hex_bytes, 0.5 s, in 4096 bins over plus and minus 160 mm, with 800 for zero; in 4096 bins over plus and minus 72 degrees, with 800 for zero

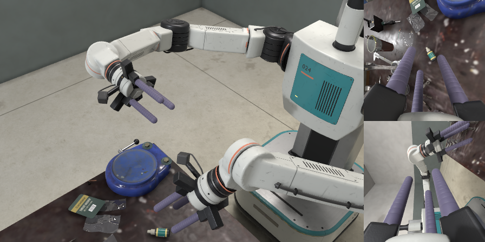R -51 558 653, 69 9 -72, -59 64 -49, 50. L -28 717 460, -65 76 3, 42 33 85, 56. Camera 810, 0 68 74, 100 0 0

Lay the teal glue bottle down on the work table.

8038028018008008009168D178A5488068007FF7C3
